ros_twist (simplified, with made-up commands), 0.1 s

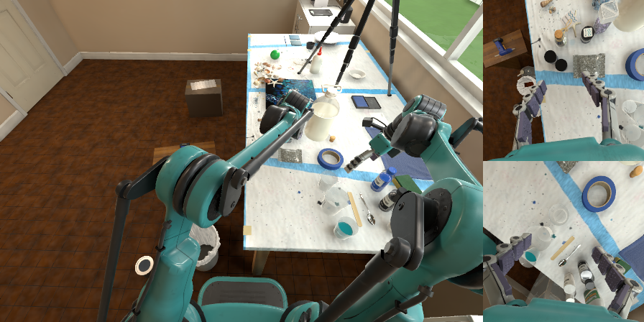R 509 -396 199, 11 15 -98, 50 -86 -8, 116. L 664 -129 166, 38 5 -92, 8 -100 -2, 74. Camera 50 0 787, 62 2 -79, 3 -100 0

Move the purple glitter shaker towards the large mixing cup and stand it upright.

right_twist: {linear: {x: 0.143, y: -0.038, z: -0.064}, angular: {x: 0.16, y: -0.21, z: 0.67}}
right_gripper: {position: 0.116}
left_twist: {linear: {x: 0.072, y: -0.175, z: -0.008}, angular: {x: 0.04, y: -0.55, z: 0.10}}
left_gripper: {position: 0.067}
